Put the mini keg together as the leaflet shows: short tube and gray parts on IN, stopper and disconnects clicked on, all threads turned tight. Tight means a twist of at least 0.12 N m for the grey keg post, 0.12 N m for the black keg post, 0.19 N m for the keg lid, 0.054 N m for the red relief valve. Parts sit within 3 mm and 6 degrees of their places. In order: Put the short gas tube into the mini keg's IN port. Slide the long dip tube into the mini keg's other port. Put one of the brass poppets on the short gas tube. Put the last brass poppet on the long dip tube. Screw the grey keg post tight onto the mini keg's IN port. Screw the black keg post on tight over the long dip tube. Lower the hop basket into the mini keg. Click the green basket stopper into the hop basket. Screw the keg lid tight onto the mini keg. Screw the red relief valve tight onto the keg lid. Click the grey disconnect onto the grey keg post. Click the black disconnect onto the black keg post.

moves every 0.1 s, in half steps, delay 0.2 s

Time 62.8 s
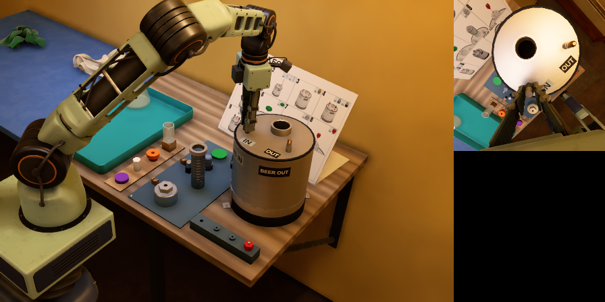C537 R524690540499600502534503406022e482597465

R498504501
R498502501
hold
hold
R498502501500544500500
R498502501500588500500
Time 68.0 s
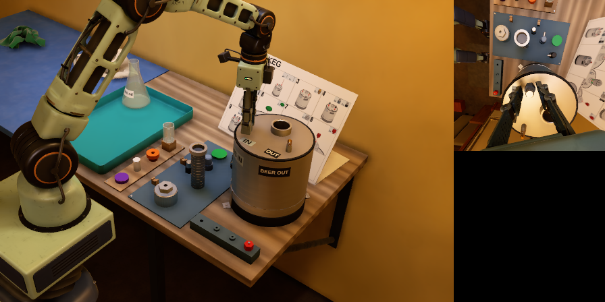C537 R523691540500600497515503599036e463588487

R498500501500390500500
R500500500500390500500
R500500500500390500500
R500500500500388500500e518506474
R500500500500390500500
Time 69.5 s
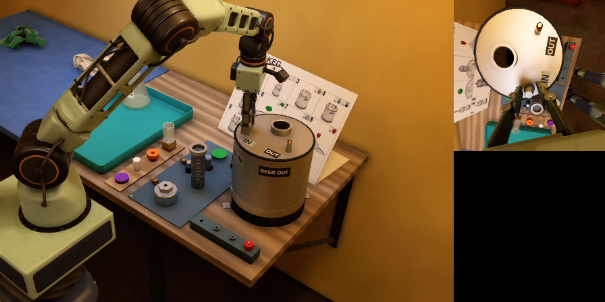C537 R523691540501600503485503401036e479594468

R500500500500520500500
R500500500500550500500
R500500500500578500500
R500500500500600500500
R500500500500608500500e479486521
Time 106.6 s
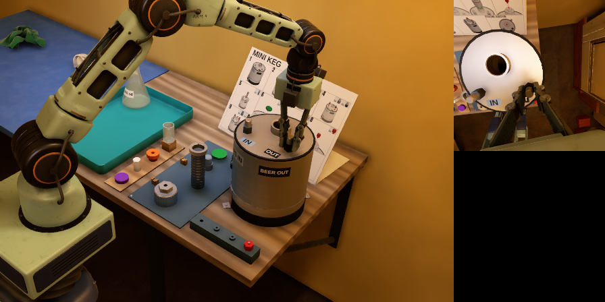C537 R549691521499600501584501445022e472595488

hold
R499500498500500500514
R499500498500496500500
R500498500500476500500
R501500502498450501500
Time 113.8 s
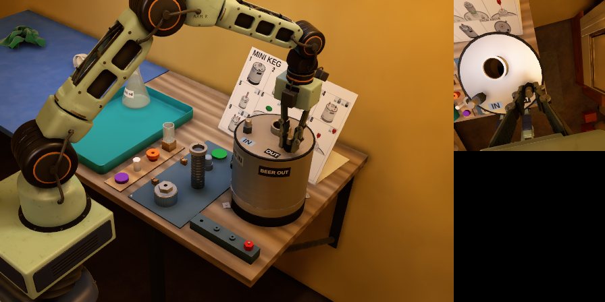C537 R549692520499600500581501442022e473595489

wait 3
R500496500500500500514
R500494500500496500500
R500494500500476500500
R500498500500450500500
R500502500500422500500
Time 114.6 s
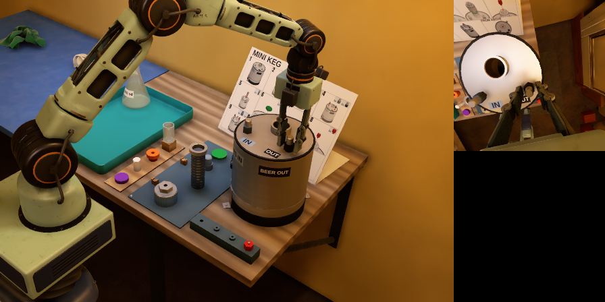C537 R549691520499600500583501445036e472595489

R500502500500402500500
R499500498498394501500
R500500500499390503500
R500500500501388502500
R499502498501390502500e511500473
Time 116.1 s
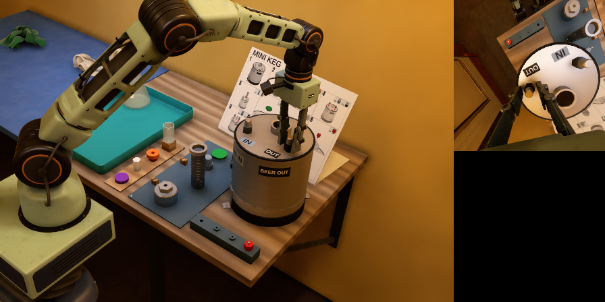C537 R549691520501600499430501571036e480596473

R500500500500392500500
R500500500500390500500
R498500501500390500500e518514472
R500502500500390500500
R500500500501390502500
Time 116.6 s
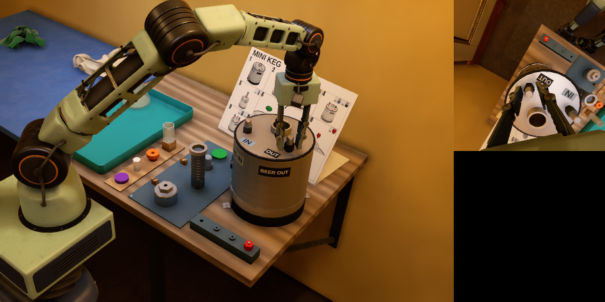C537 R549691520501600500403501475036e483598467

R501500502501390502500
R500500500500390500500
R499500498502400499472
R500500500502438499500
R500502500500482500500
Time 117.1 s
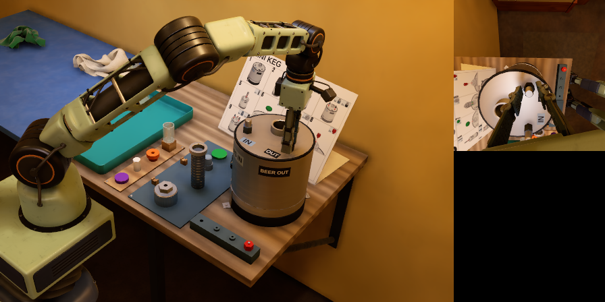C537 R549691520500600501472501404036e488603460

R500502500498522501500
R500500500500550500500
R500500500500578500500e492490511
R500500500500600500500
R500500500500608500500
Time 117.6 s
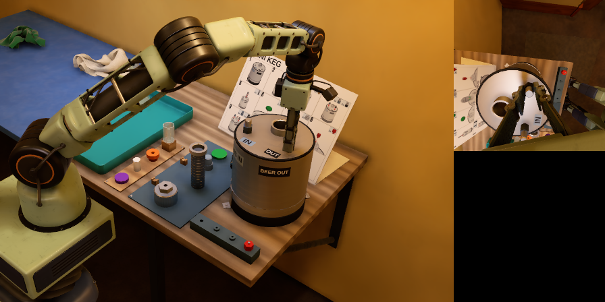C537 R549691520500600501464501407022e488603460

R499500498498608501500
R499500498498610501500
R499500498498610501500
R499500498498610501500e488490521
R499500498498610501500
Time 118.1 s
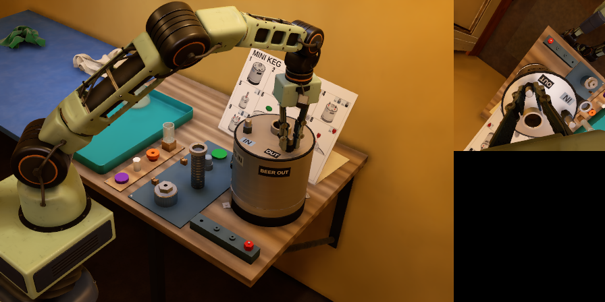C537 R549691521501600501402501482022e484599466

R499500498498610501500
R498500496498610501500
R498500496498610501500
R498500496498610501500
R498498496498612501500e492498519
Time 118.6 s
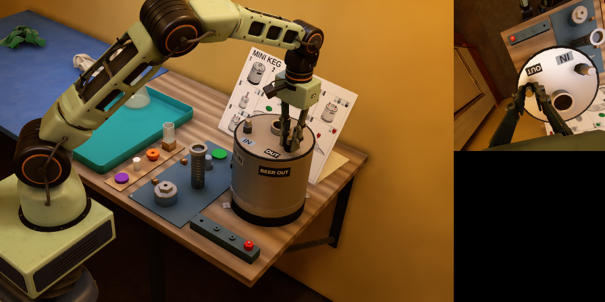C537 R549691521501600500435501576022e480596472

R498498496498610501500
R498498496498610501500
R497498499498608501500
R497498499498610501500
R497498499500610500500
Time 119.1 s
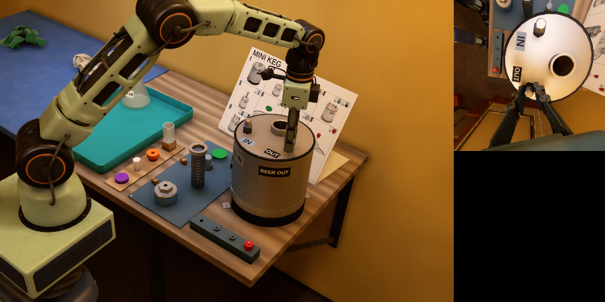C537 R550691521500600499533501594022e477595478

R497498499500610500500
R497498499498610501500e494502516
R499498498500612500500
R499498498500610500500
R500498500500610500500
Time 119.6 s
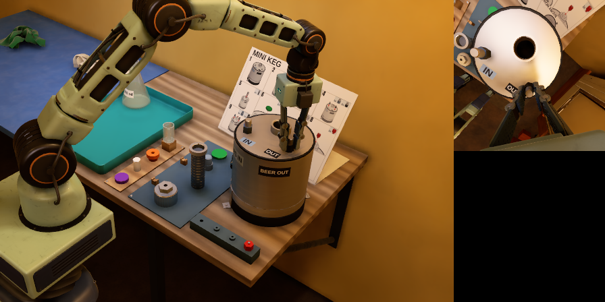C537 R549691520499600500598501519022e475595484

R500498500500602500500
R500498500500562500500
R500498500500522500500
hold
hold
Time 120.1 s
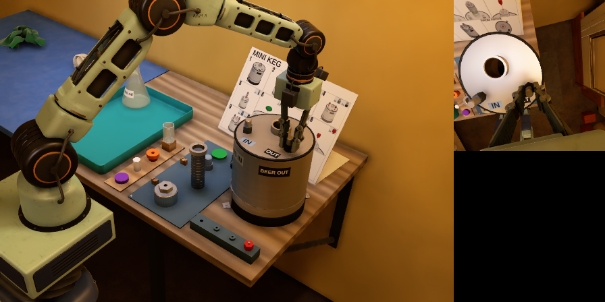C537 R549691520499600501581501442022e472595489

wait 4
R500500500
hold
hold
R500500500500498500514
R500500500500494500500
R500500500500476500500
R500500500500452500500
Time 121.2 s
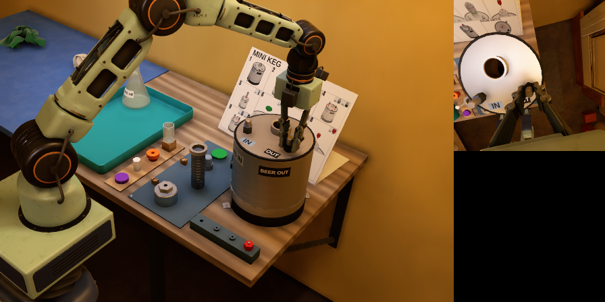C537 R549691520499600500582501443027e472595489

R500500500500424500500
R500500500500402500500
R499500498498392501500
R500500500498390501500e514502473
R500500500501390502500
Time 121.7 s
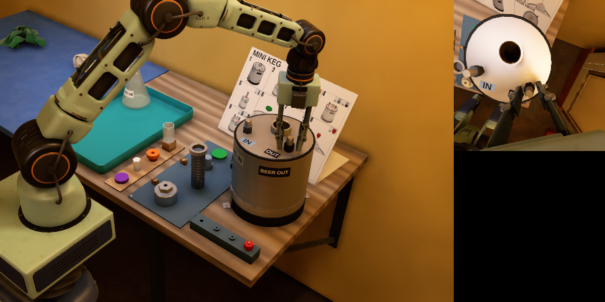C537 R549691520499600500600501504036e474595487

R499500498501390502500
R498502501501390502500
R499502503500390500500
R502500499500390500500
R500498500500390500500
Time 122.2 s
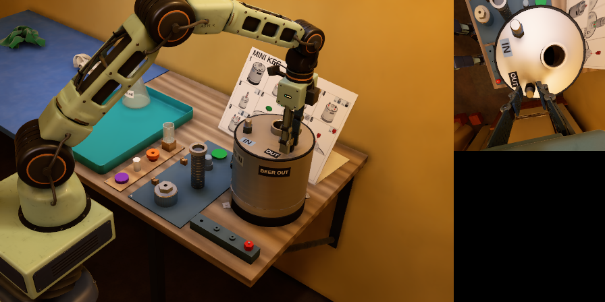C537 R549691520499600499546502589036e477595480

R500500500501390502500
R500502500501390502500
R500502500500390500500e513506472
R498500501500390500500
R500500500500392500500
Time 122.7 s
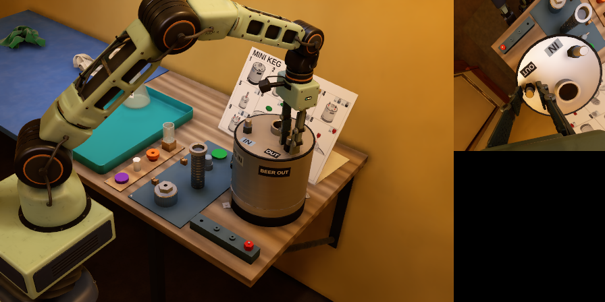C537 R549691520500600499446501584036e479596475

R500500500500392500500
R500500500501392502500
R500500500501390502500
R500500500500390500500e518514472
R498502501500390500500
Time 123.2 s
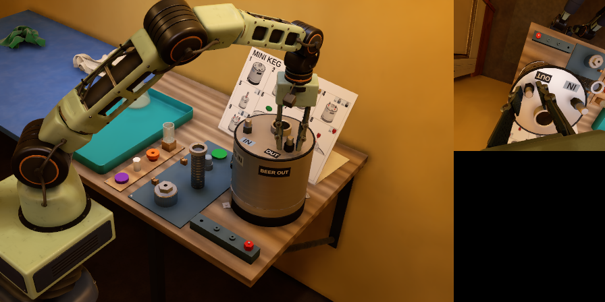C537 R549691520501600500400501496036e483598468

R500500500500390500500
R500500500500390500500
R500500500500392500500
R500502500501400502472
R500500500501438502500
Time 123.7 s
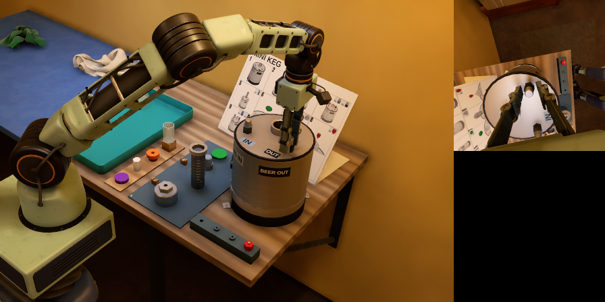C537 R549691520500600501454501411036e487602461

R500500500500482500500
R500500500499522498500
R500500500500550500500
R500500500500578500500e491490509
R500500500500598500500
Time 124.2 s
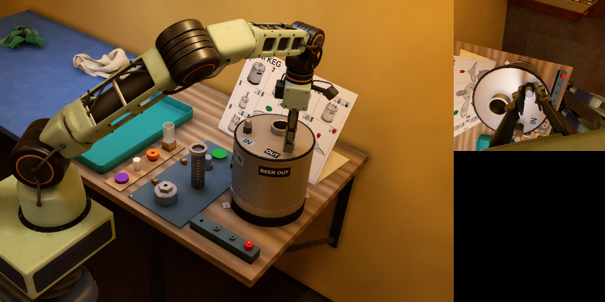C537 R549691520500600501477501403022e489604460

R501500497500608500500
R501500497499610498500
R501500497497610499500
R501500497497608499500
R498500496497610499500e487488519
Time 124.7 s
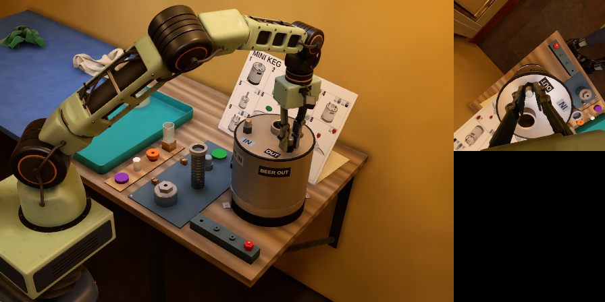C537 R549691521500600501407501462022e485600464

R498500496497612499500
R498500496498612501500
R498500496498610501500
R498500496498610501500
R498500496498610501500
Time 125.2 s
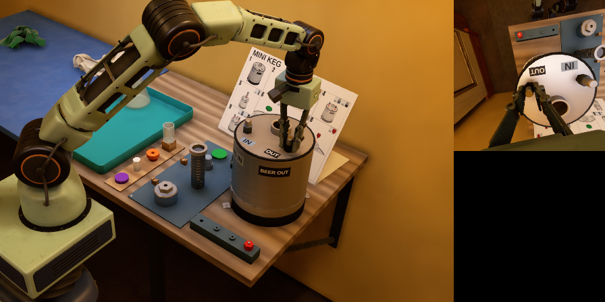C537 R550692521501600500421500561022e481597470

R496498497498610501500
R496498497498610501500
R496498497498608501500e493500519
R496498497498610501500
R496498497498610501500
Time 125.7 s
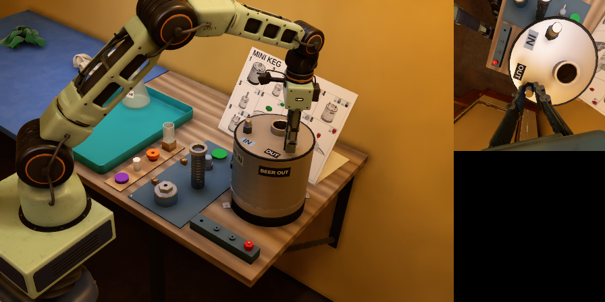C537 R550692521500600499513501599022e478595478

R497498499498612501500
R497498499498610501500
R497498499500610500500
R498498501500608500500
R498498501500608500500
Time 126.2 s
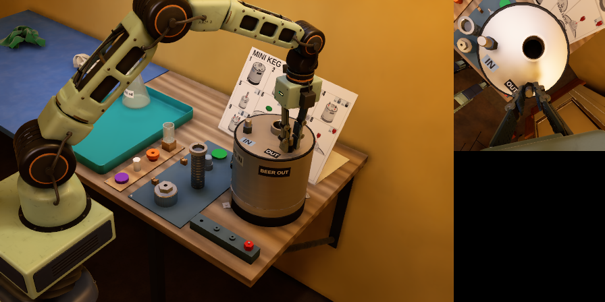C537 R549692520499600499592501538022e475595483

R498498501500610500500e494502516
R500498500500604500500
R500498500500564500500
R500498500500522500500
hold
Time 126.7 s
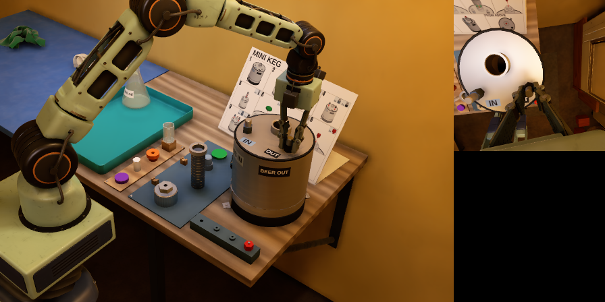C537 R549692520499600500584501445022e473595489

hold
R500498500500500500514
R500498500500496500500
R500498500500474500500
R500500500500450500500
R502500499501426502500
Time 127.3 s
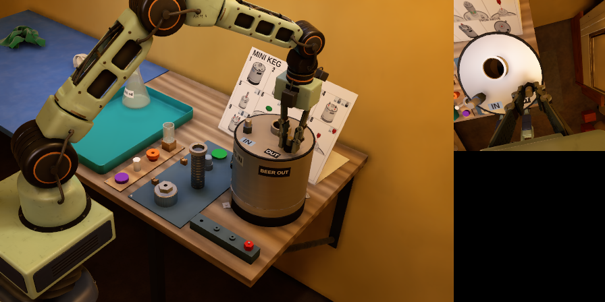C537 R549692520499600500582501443028e472595489

R500500500501406502500
R500502500500396500500
R498502501500396500500
R500500500500396500500
R502500499500398500500e512500474
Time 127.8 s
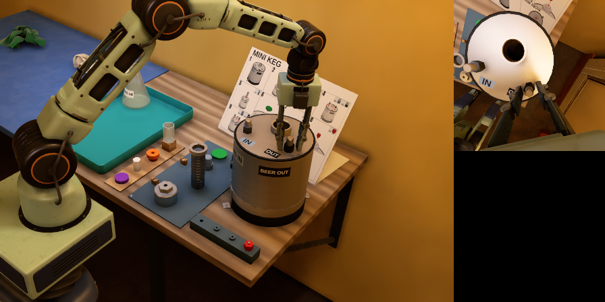C537 R549692520499600499599501513036e474595486

R500500500501398502500
R500500500501396502500
R500500500500396500500
R498500501500396500500
R498500501500394500500
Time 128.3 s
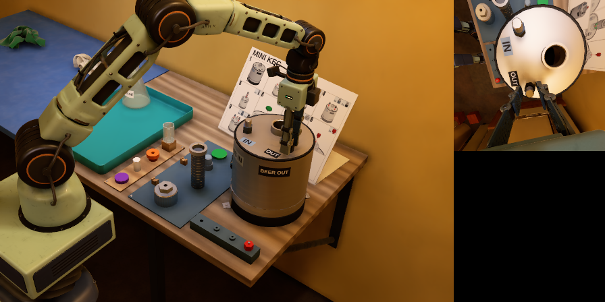C537 R549692520499600499544501590036e477595480

R500502500500396500500
R500500500501396502500e514506473
R500500500501396502500
R502500499500396500500
R498502501500396500500
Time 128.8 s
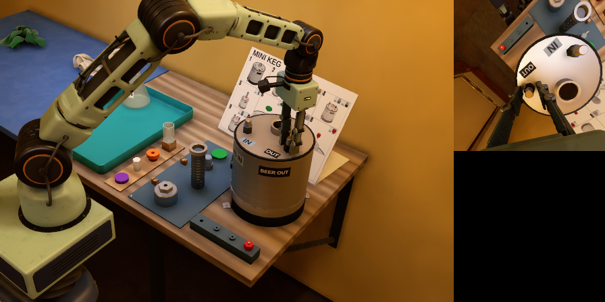C537 R549692521500600499448501586036e480596474

R498502501500398500500
R499500498500396500500e516512473
R500498500500396500500
R500500500500404500472
R501500502500442500500
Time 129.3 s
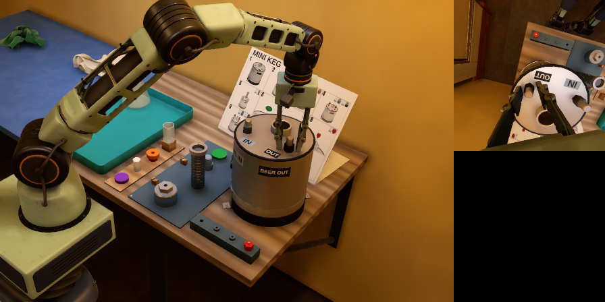C537 R549692520501600500400501504036e483598467

R500500500500484500500
R500500500500522500500
R499500498500550500500
R499500498500574500500
R499500498500596500500
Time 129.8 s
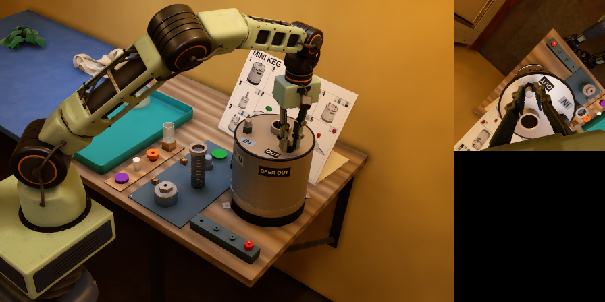C537 R549692521501600500406501466022e484599465

R499500498500604500500
R499500498500604500500
R499500498500604500500e491494518
R499500498500604500500
R499500498500606500500
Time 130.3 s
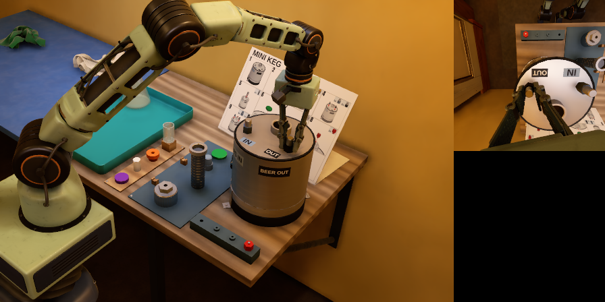C537 R549692521501600500412501548022e481597471

R499500498500606500500
R498500496500604500500
R499500498500604500500
R499500498500602500500
R499500498498606501500e492498517
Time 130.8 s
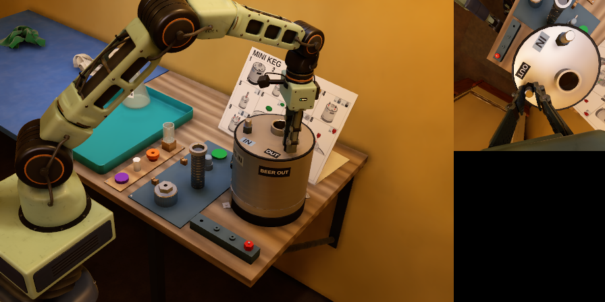C537 R549692521500600499492501600022e478596477

R499500498498604501500
R499500498499604498500
R497500499497604499500
R499500498498598501500
R499500498500576500500
